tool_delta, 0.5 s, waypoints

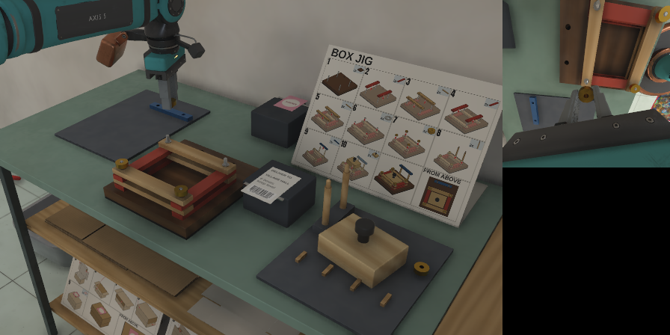R -188 540 1125, 1 100 0, -28 0 -96, 25. Base. Camera 730, 0 54 84, 100 1 0

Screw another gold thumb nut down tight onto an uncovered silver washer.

R483497542501500489475 B500500500
